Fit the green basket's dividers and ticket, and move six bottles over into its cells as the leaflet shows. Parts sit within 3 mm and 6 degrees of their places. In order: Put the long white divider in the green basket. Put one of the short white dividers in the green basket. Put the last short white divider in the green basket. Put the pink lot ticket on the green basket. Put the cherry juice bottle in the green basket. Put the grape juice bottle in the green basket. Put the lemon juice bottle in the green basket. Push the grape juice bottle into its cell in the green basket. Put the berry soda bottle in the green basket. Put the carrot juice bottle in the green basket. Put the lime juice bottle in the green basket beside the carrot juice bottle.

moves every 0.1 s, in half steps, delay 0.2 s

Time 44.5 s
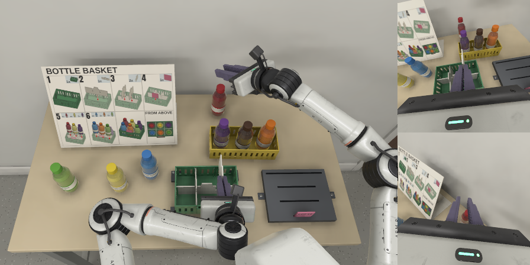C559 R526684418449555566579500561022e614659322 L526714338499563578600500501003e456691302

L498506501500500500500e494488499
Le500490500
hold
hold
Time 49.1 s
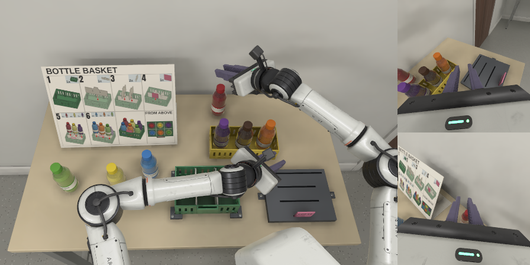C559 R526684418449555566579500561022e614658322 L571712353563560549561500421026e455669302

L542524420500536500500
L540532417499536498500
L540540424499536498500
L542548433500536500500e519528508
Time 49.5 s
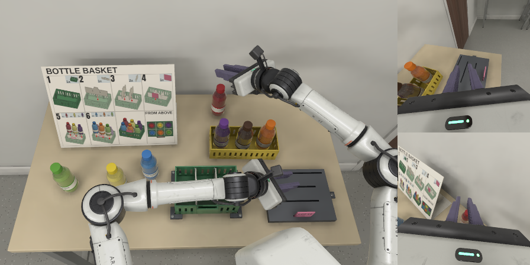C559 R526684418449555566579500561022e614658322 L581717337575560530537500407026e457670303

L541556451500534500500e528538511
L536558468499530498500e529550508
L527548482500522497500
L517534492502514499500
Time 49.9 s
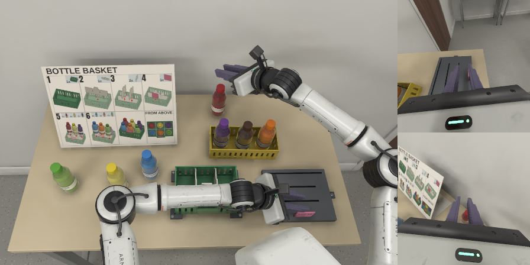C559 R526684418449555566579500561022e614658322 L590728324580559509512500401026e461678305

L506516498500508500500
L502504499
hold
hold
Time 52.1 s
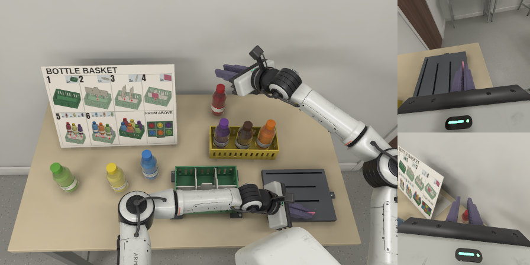C559 R526684418449555566579500561022e614658322 L598743322580560502502500400003e471690306

L500456500
L494442499
L464444499
L432454499
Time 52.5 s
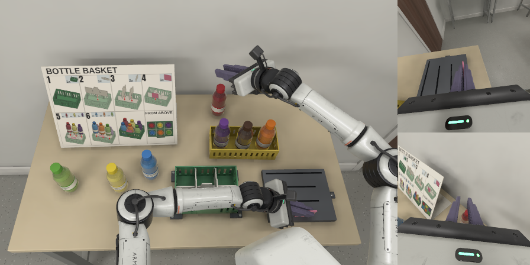C559 R526684418449555566579500561022e614658322 L598736322580560502502500400003e470685306

L411464502
L406472501
L403478501e412498464
L400480501e415502457
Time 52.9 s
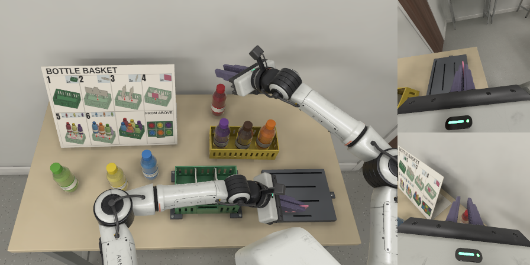C559 R526684418449555566579500561022e614658322 L582726322580559502502501400003e452682302

L400480501e418506452
L402480499e426508448
L402480499e430506445
L400482501e435502441
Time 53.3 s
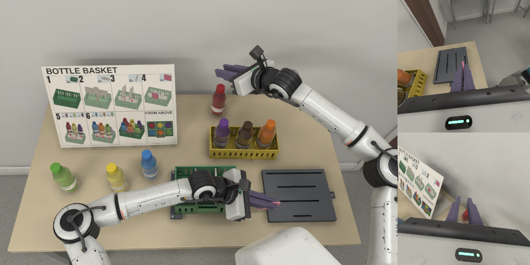C559 R526684418449555566579500561022e614658322 L563722322580559503503501400003e438682294

L400482501499502498500
L400482501
L403492501
L411506502
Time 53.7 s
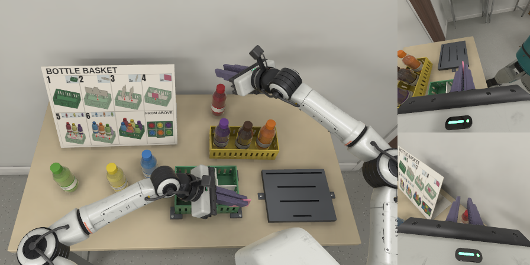C559 R526684418449555566579500561022e614658322 L540717323581559502502501400003e423683281

L438524502
L468538501
L488532501
L496516501
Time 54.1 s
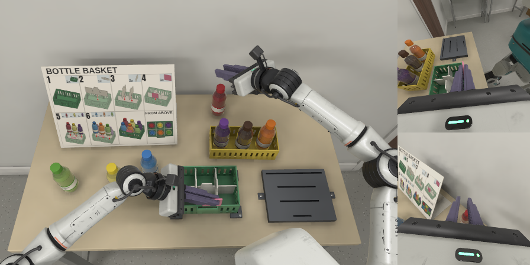C559 R526684417449555566579500561022e614659322 L522718323581559502502500400003e414686269

hold
L500502500
hold
hold
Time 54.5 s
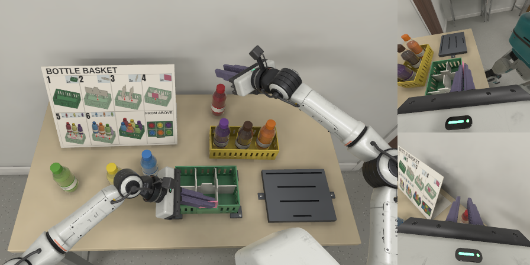C559 R526684418449555566579500561022e614659322 L520723323581559501502500400003e414688268

hold
L500504503
L502508506500498500500
L502510506
L500510503
L500510500
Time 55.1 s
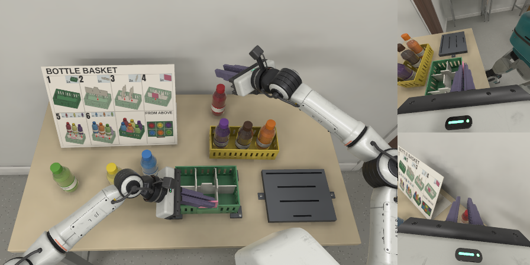C559 R526684418449555566579500561022e614659322 L521723324581559502502500400003e414688268

L500512500
L500512500
L500510500
L500510500
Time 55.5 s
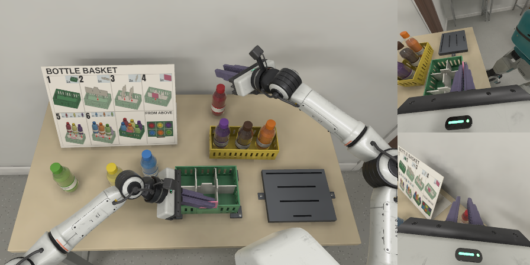C559 R526684418449555566579500561022e614659322 L521726324581559502502500400003e414689268

L500512500
L500512500
L500512500e501498502
L500510500
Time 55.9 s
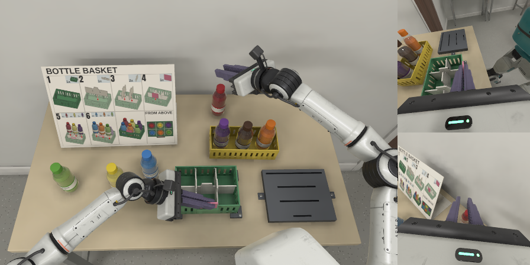C559 R526684418449555566579500561022e614659322 L521729324581559502503500400003e414690268

L500506500
L500506500
hold
hold
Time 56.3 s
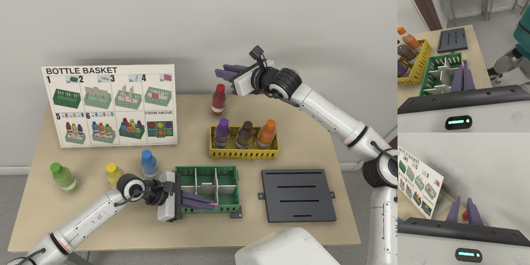C559 R526684418449555566579500561022e614658322 L521730324581559502502500400003e414690268

L500502500500500500519
R501502502500500500534 L498498501
R505514506 L493490500
R510528513500498500500 L484476499
R517552519500494500500 L472456499
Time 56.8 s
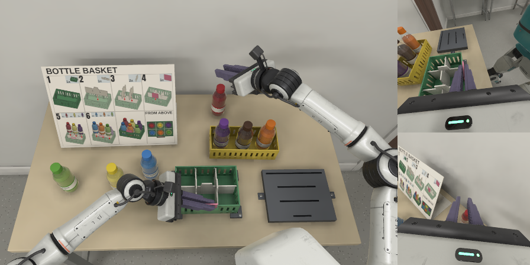C559 R526684418449555566579500561022e614659322 L521731324581559502502500400017e414690268

R519572525501492502500 L456440498500502500500
R516584528502494503500 L436440498500504497500
R512582526501494502500 L422444496501506494500
R505562519501494502500 L417446493500506493500
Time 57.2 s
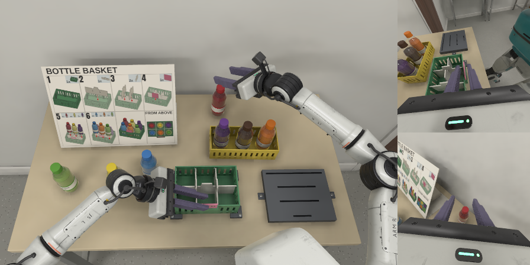C559 R530695422447555564577500564056e616666323 L514721324581559502502500400022e412687264

R498538511501496502500 L419446489500506493500
R499516506 L419446483501506494500
R498504501 L420446480499506496500e489482468
L427448480499506496500e492480476
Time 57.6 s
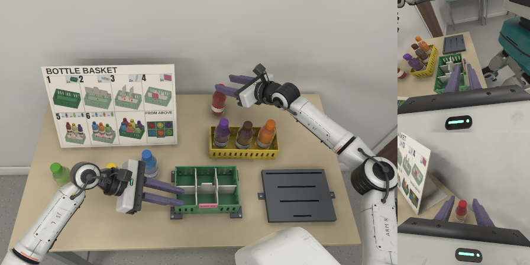C559 R531709426443554563574500567056e615675324 L496709322583555499499501400022e408684255

L438452482499504496500
L454466485498504497500
L470480490
L488490497
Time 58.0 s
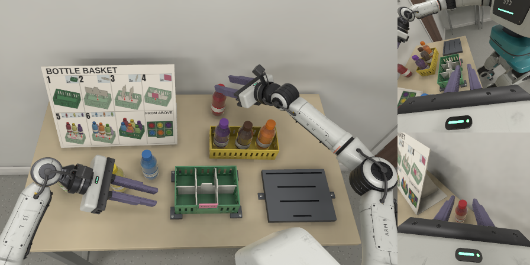C559 R531710426443554563574500567056e615676325 L478696318585552497495501400022e406680249

hold
hold
hold
R496510505
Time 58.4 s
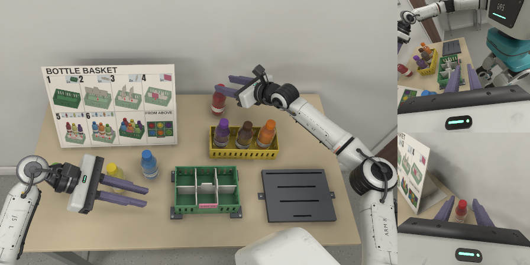C559 R531710426443554563574500567056e615676324 L476695317585552495494500400022e406680249

R492522509
R488532511
R487534512
R490528510
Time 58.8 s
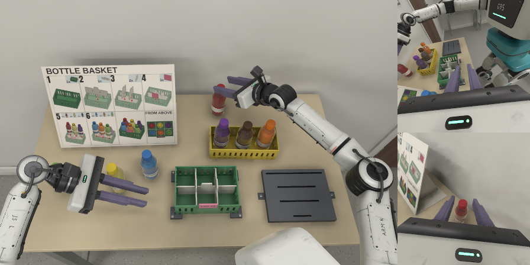C559 R530713428443554562574500567056e613677325 L476695317585552495494500400022e406680249

R493522508500498500500
R496510505
hold
R500500500
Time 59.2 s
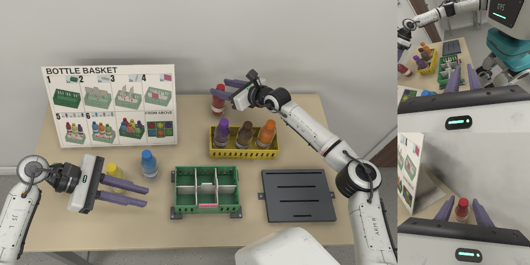C559 R528719430443554562574501568056e608681325 L476695317585552495494500400022e406680249

R500500500502500499460
R500500500502500499460
R500500500500500500460
hold
R500500500500500500460
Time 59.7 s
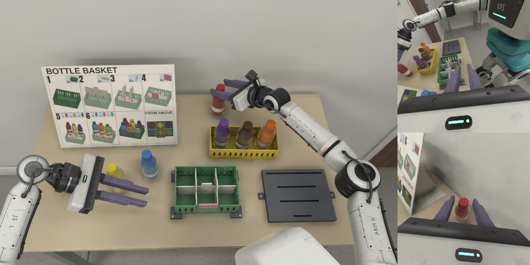C559 R528719430443554562574500568056e608681325 L476695317585552495494500400022e406680249

R500500500500500500490
R500498500500500500490
R500488500500500500490
R499470498
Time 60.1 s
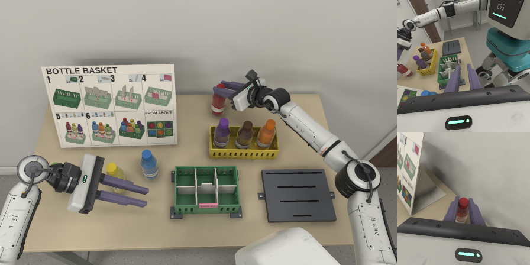C559 R528719430443554562574500568029e608681325 L476695317585552495494500400022e406680249

R490446490501498502500
R479432476501492502500
R459440453500484500500
R442458434500478500500
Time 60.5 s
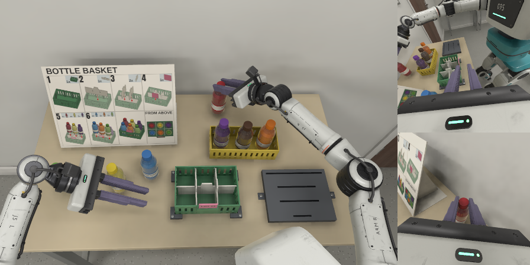C559 R527713429443554562573500568029e608678325 L476695317585552495494500400022e406680249

R435472421501474502500
R437478414501472502500
R443482408500470500500
R450484405500470500500
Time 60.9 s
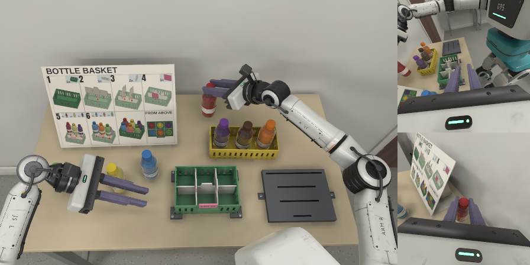C559 R515703415434554552562500579029e611674325 L476695317585552495494500400022e406680249

R459484403498470501500
R467484400498472501500
R473484398500474500500e524494495
R477484397500474500500e525494493
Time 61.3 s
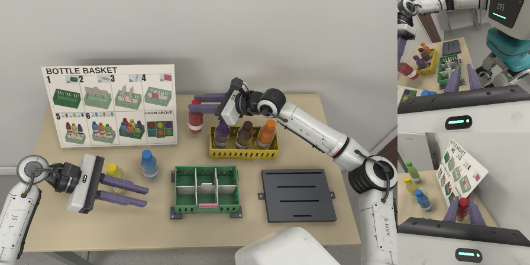C559 R504700394424554536543500590029e614674325 L476695317585552495494500400022e406680249

R483484395500474500500e525498493
R487484397500476500500e521494494
R492486403498478501500
R495488414498482501500
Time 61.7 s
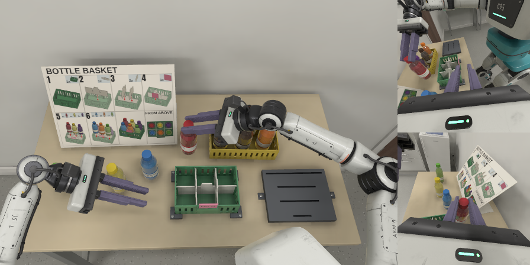C559 R499696371418554521524500597029e620673323 L476695317585552495494500400022e406680249

R498490438500486500500
R498492461500492500500
R499496483498496501500
R501500494
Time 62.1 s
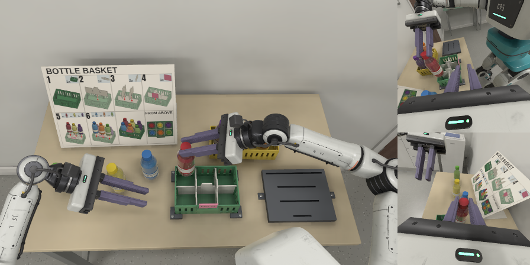C559 R497694353416554509511500599029e623672322 L476695317585552495494500400022e406680249

hold
R500498500
hold
hold
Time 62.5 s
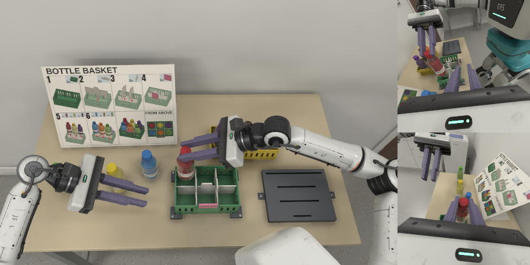C559 R497694350416554507509501600029e624672322 L476695317585552495494500400022e406680249

R500510500501500502500
R500524500
R500532500
R500538500
R500544500
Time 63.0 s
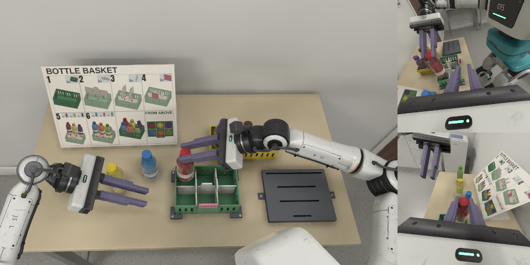C559 R497697350416553508509500600029e624674322 L476695317585552495494500400022e406680249

R502550499
R502554499
R502556499
R500544500
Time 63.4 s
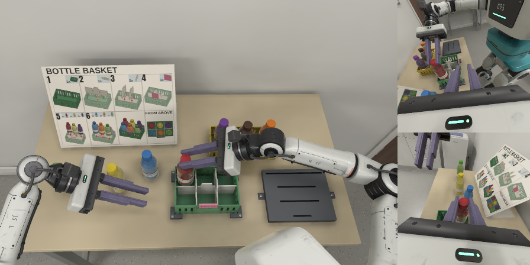C559 R497710350416553508509500600029e625680322 L476695317585552495494500400022e406680249

R500530500
R500518500
R500510500500500500517
hold
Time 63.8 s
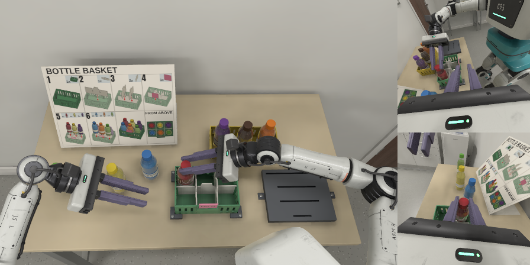C559 R497717350416553508509500600029e625684322 L476695317585552495494500400022e406680249

hold
hold
hold
hold
